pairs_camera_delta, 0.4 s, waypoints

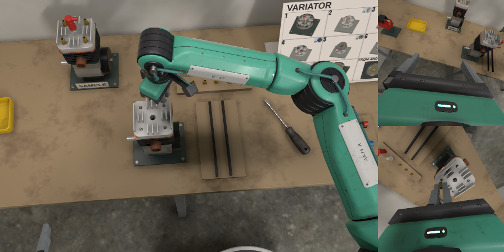R -66 -78 923, 1 37 93, -48 82 -32, 9. L -349 225 721, -15 -47 87, 98 -18 7, 110. Base. Camera 1113, -1 -37 -93

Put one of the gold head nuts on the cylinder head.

R: position x=+0 y=+0 z=+2 rotation rx=+0.0 ry=+0.0 rz=+0.1 grip=-9 | L: position x=+0 y=+0 z=+0 | base forward=+0 left=+0 turn_left=+0.0
